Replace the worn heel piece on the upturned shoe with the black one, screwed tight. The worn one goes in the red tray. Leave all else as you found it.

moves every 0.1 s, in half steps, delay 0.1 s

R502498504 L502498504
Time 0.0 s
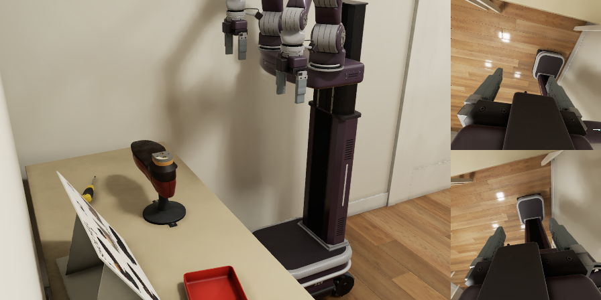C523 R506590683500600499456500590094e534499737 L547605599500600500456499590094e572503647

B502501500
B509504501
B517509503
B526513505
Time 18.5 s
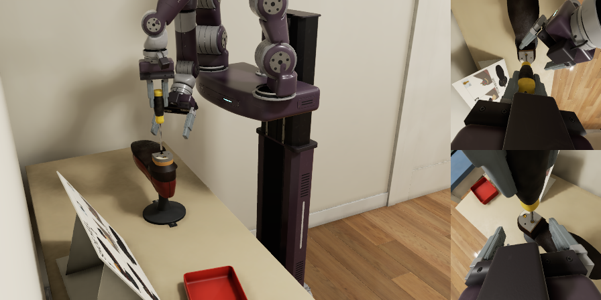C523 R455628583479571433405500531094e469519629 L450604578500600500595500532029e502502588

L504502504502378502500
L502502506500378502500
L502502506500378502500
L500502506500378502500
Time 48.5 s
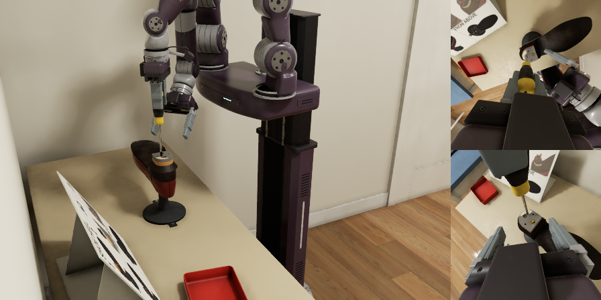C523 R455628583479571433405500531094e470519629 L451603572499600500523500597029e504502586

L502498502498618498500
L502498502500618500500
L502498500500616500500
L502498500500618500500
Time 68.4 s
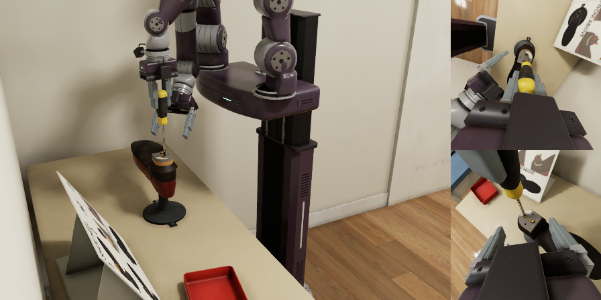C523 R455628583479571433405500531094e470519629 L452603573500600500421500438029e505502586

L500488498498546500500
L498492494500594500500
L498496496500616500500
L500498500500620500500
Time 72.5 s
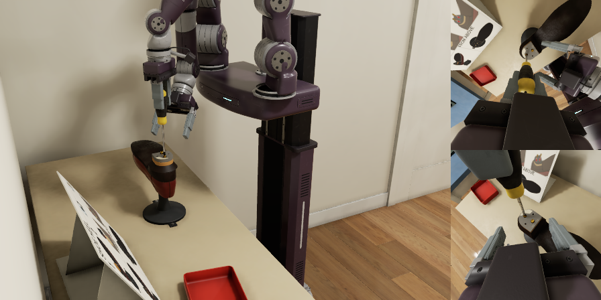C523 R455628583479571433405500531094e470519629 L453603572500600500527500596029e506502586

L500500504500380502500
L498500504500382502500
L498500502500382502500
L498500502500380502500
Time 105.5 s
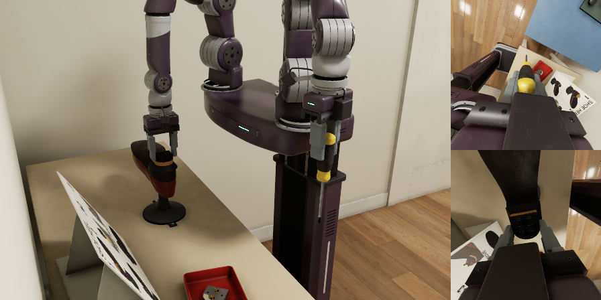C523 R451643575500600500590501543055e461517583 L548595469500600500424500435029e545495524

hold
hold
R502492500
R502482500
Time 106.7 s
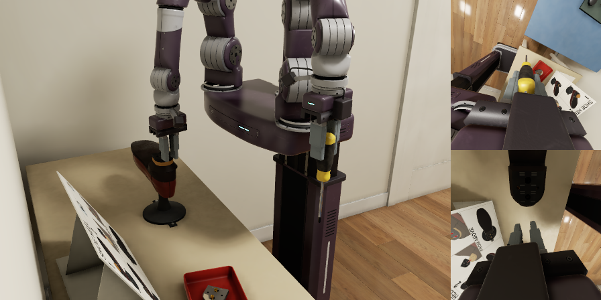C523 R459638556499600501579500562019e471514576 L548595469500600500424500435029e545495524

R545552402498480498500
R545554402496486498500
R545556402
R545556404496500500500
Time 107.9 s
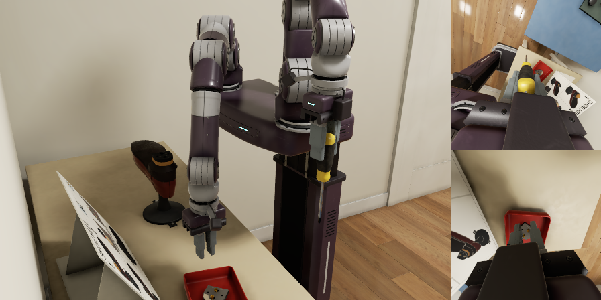C523 R487675494500600501587500549019e489559535 L548595469500600500424500435029e545495524

R516546467496510500500
R507530486
R502518496
hold
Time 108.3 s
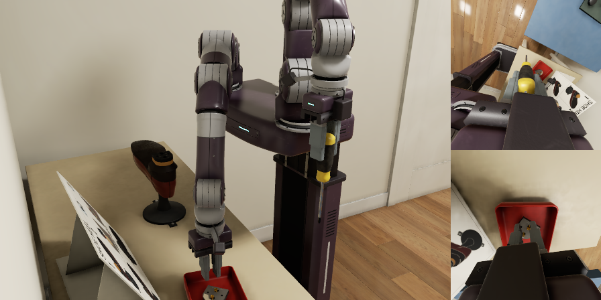C523 R489684487500600501590500544019e491573532 L548595469500600500424500435029e545495524

hold
hold
R513508491
R523516479500502500500
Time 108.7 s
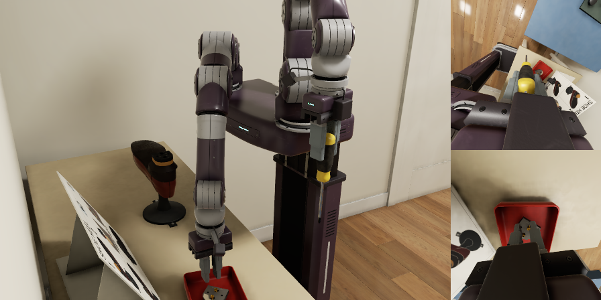C523 R490685487500600500590500544019e491575532 L548595469500600500424500435029e545495524

R521524481
R513526489
R506518496
R502508500
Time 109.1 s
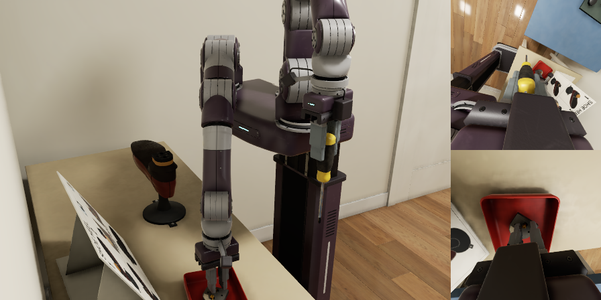C523 R493690483500600501590500543019e494583532 L548595469500600500424500435029e545495524

R500502502
R500502502
R500500502
hold
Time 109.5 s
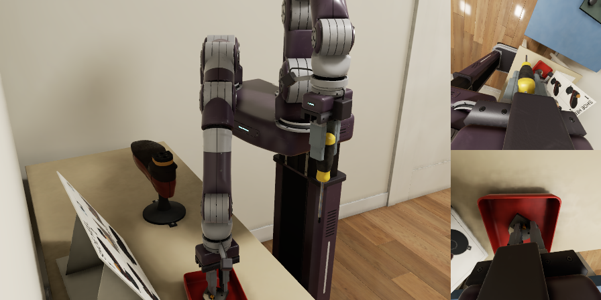C523 R493691483500600500590500543019e494585532 L548595469500600500424500435029e545495524

R500498502500500500481
hold
hold
hold
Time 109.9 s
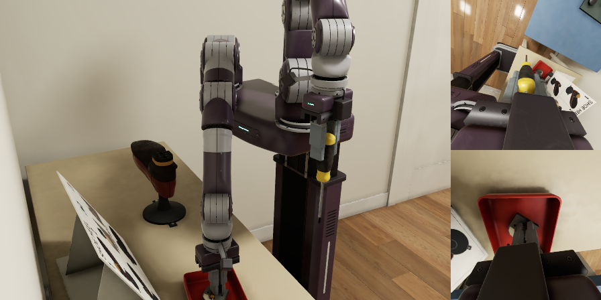C523 R493691483500600500590500543008e494585532 L548595469500600500424500435029e545495524

hold
hold
hold
hold
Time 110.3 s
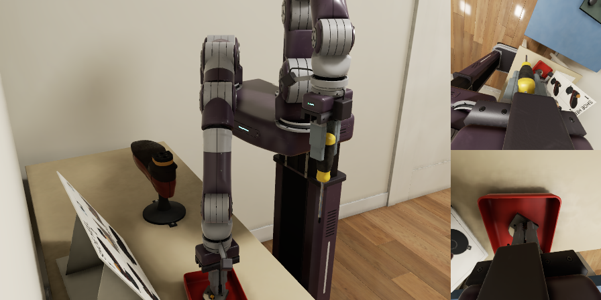C523 R493691483500600500590500543008e494585532 L548595469500600500424500435029e545495524

hold
R500484502
R500464504
R496428506
R491398514
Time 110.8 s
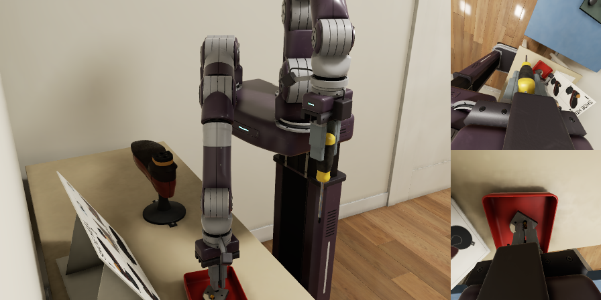C523 R493686483500600500590500543008e494581532 L548595469500600500424500435029e545495524

R485386525502498500500
R474392541502496500500
R461402556502494498500
R454416572504492498500
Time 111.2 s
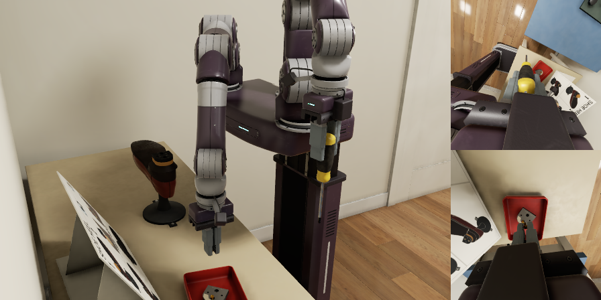C523 R489663489500600498589501545008e492556534 L548595469500600500424500435029e545495524

R446432583504490500500
R439448591504488500500
R439456595502486500500
R443460599502484500500
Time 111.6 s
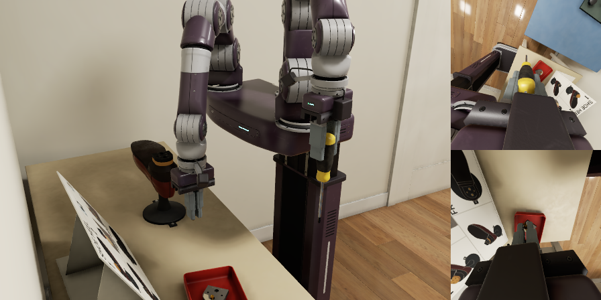C523 R477650507501600499586500552008e485537544 L548595469500600500424500435029e545495524

R447464603502484502500
R448464605502486502500
R452466606502486500500
R456468608504488500500
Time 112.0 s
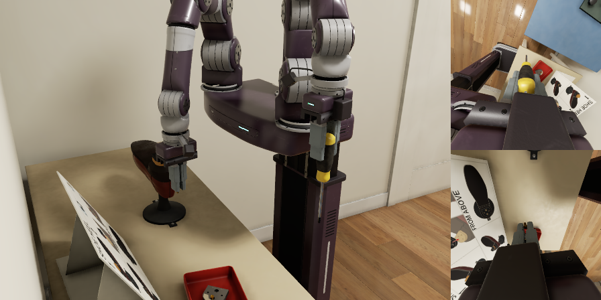C523 R466642528500600498579501561008e477525557 L548595469500600500424500435029e545495524

R458468610
R462468610502500500500
R462470612502506500500
R464472614502512500500
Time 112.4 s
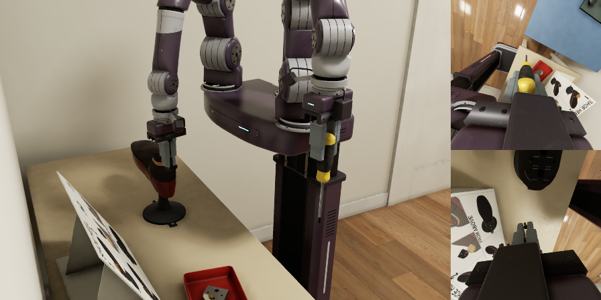C523 R458636551501600499578500563008e472515572 L548595469500600500424500435029e545495524

R464476614504520500500
R466484610504524500500
R471496589504524502500
R479506565504522502500
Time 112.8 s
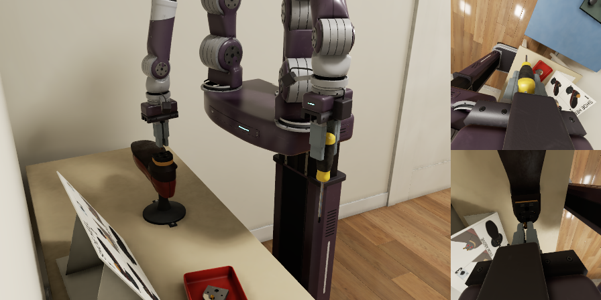C523 R450632574501600498586500551008e469509587 L548595469500600500424500435029e545495524

R488512537502514500500
R493512518
hold
hold
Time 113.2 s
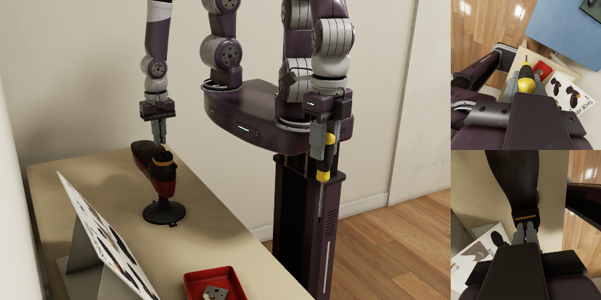C523 R448634581500600499590500544008e465510592 L548595469500600500424500435029e545495524

hold
R506500492
R511504483
R511508485
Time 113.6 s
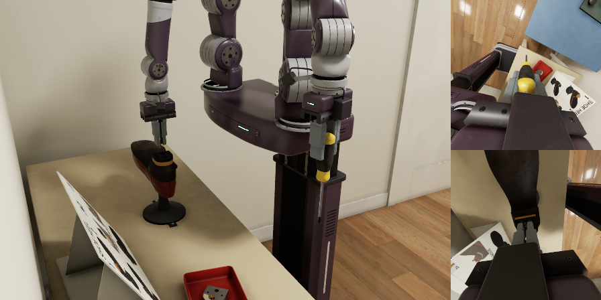C523 R449634580500600500590500544008e465510591 L548595469500600500424500435029e545495524

R507512488500500500500
R502512494
R500510500
R500508502
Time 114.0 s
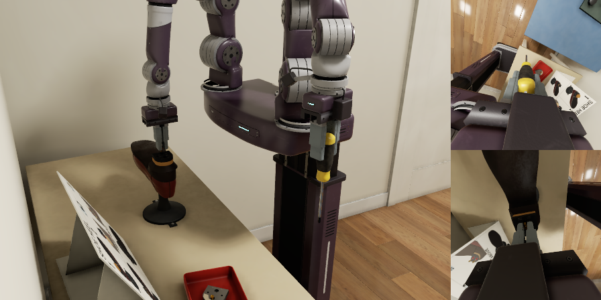C523 R450637577500600500590500544008e464512588 L548595469500600500424500435029e545495524

R500508502
R500508502
R500508502
R502508500
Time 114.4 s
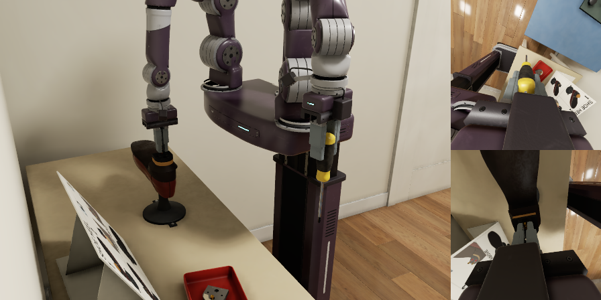C523 R450639578500600500590500544008e463514587 L548595469500600500424500435029e545495524

R502508500
hold
hold
hold
R500500502500500500511
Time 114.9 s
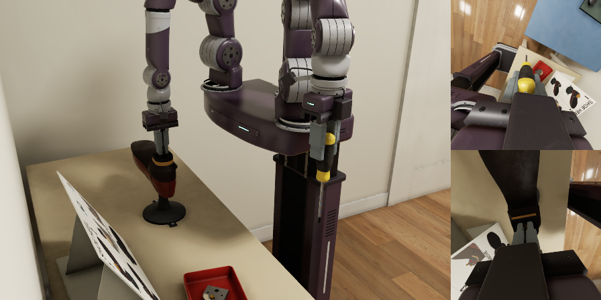C523 R450640578500600500590500544008e462515586 L548595469500600500424500435029e545495524

hold
hold
hold
R500496500
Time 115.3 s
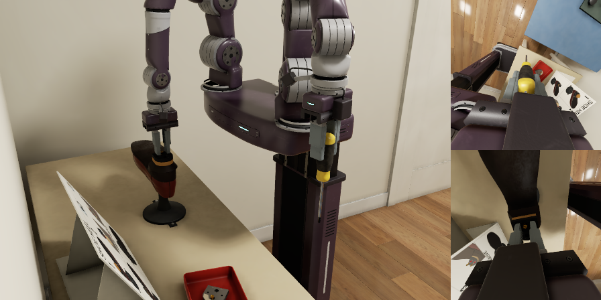C523 R450640578500600500590500544019e462515586 L548595469500600500424500435029e545495524

R500486502
R500476502
R500470502
R502470494500498500500
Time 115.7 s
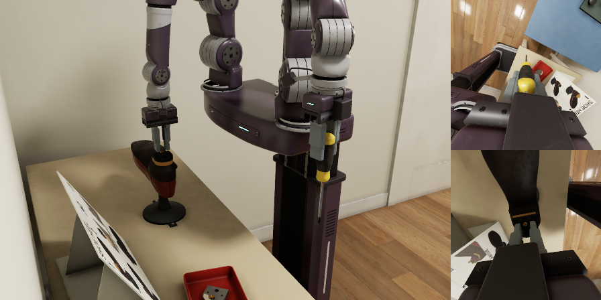C523 R450637578500600500590500544019e464513587 L548595469500600500424500435029e545495524

R512476459500490500500
R522486419500480500500
R529510395500476500500
R532536390500478498500
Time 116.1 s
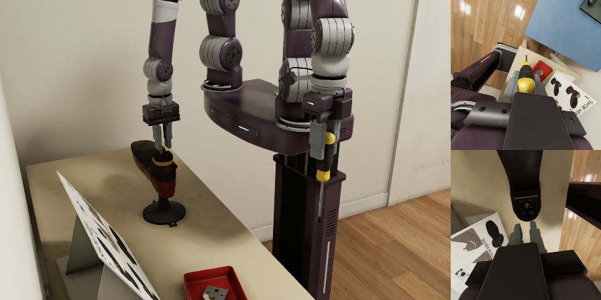C523 R453633566499600500585500552019e469510585 L548595469500600500424500435029e545495524

R532550390498482498500
R534556394498486500500
R535558396498492500500
R539560400496496498500
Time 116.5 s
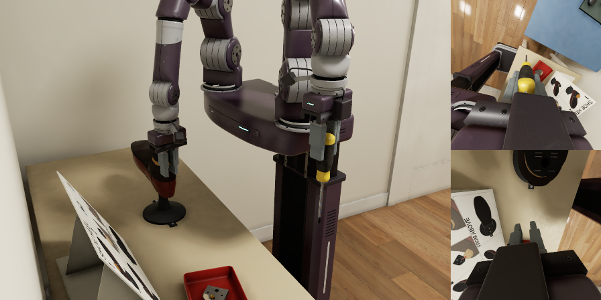C523 R460644543499600502578499562019e471520566 L548595469500600500424500435029e545495524

R541562400496500498500
R543564402496504500500
R545566402496510500500
R549568406496514500500
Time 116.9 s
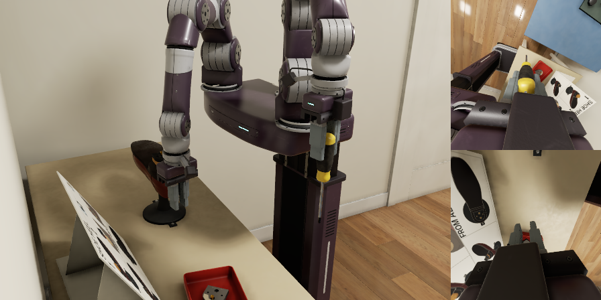C523 R468657521500600502579499561019e476535550 L548595469500600500424500435029e545495524

R551570409496518500500
R551570413496518500500
R553570413496518500500
R554570417496516500500
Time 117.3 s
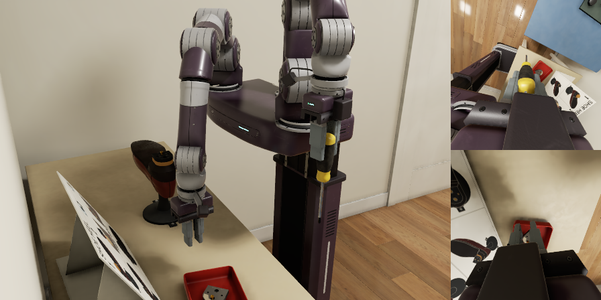C523 R479672501500600501586500551019e483553538 L548595469500600500424500435029e545495524

R546560432498512500500
R535546450498508500500
R522528467
R513516483496502498500
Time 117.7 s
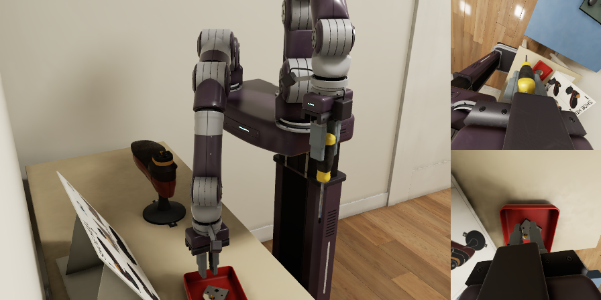C523 R488683487499600502590500544019e490572532 L548595469500600500424500435029e545495524

R506506494
hold
R500500502
hold
R500500500
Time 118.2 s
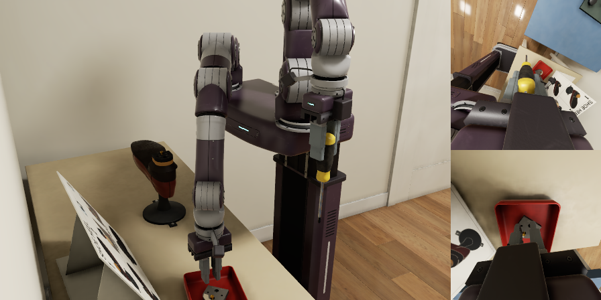C523 R489685486500600500590499544019e491576532 L548595469500600500424500435029e545495524

R503502490
R505506476
R508512460
R508518454
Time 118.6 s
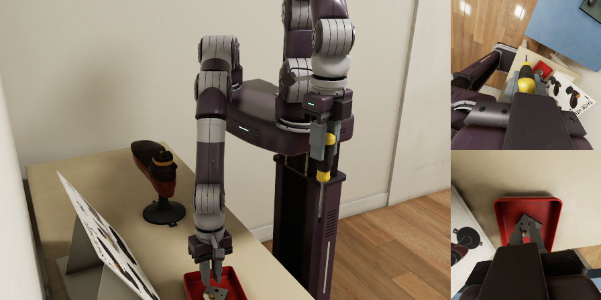C523 R490686483500600500590499543019e491579532 L548595469500600500424500435029e545495524

R506520468
R503520486498500502500
R502514498
R502506502
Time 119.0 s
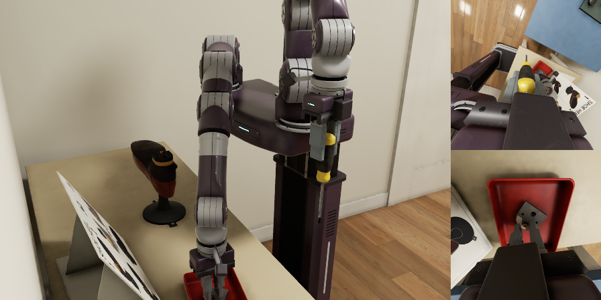C523 R491690476500600501590500544019e492592532 L548595469500600500424500435029e545495524

R500502502
hold
hold
R500498502500500500481
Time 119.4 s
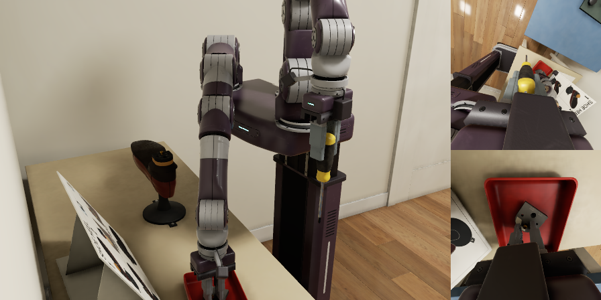C523 R491691476500600500590500543019e493594533 L548595469500600500424500435029e545495524

hold
hold
hold
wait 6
R500482504
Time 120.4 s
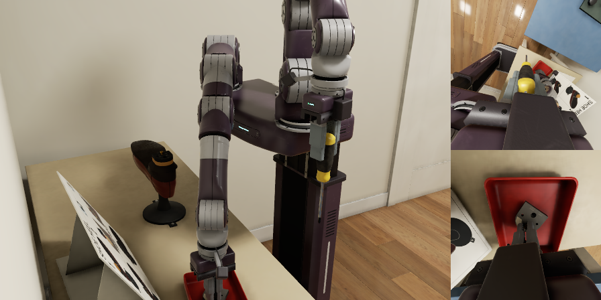C523 R491691476500600500590500543008e493594533 L548595469500600500424500435029e545495524

R500462504
R498426508
R493396516
R484382531
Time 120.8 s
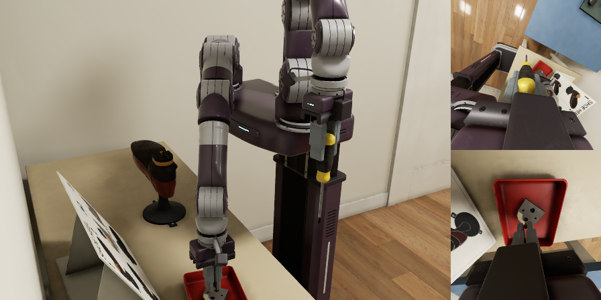C523 R491680477500600499590501543008e492583531 L548595469500600500424500435029e545495524

R473388549
R463400566502496498500
R454418580504492498500
R447434591504490500500
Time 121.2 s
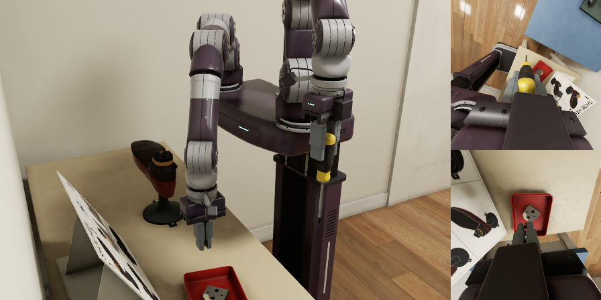C523 R484658487500600498589500545008e489554535 L548595469500600500424500435029e545495524

R445448601504490500500
R444456605502490500500
R446462607502488500500e465430550 Le500498500
R450464612504488500500
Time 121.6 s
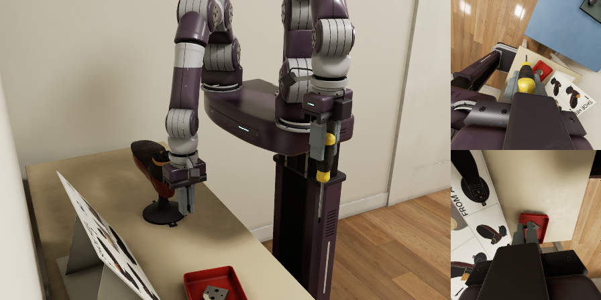C523 R473647508500600498586501552008e482535546 L548595469500600500424500435029e545495524

R452464614504488500500
R456466614502488500500
R460468614502490500500
R462468616502494502500
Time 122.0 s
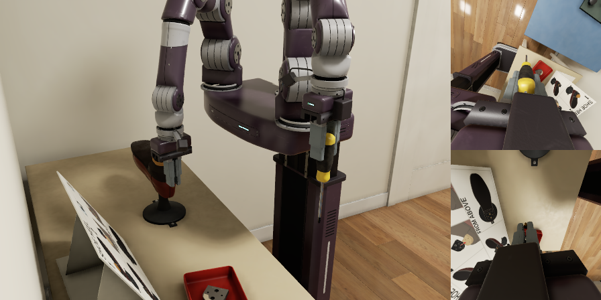C523 R464641529501600499581500558008e475522559 L548595469500600500424500435029e545495524

R464470616
R466470618502502500500
R468472618504508500500
R468478618504516500500
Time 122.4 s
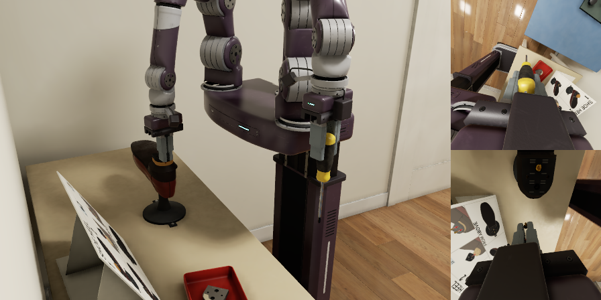C523 R455634556500600498581501559008e471513575 L548595469500600500424500435029e545495524

R468484616504520500500
R473496595504522500500
R482506567504520500500
R490512540502512500500
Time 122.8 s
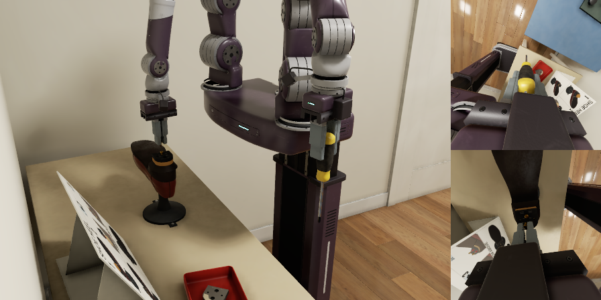C523 R449632578500600499588500547008e467509589 L548595469500600500424500435029e545495524

R493512520502506502500
hold
hold
hold
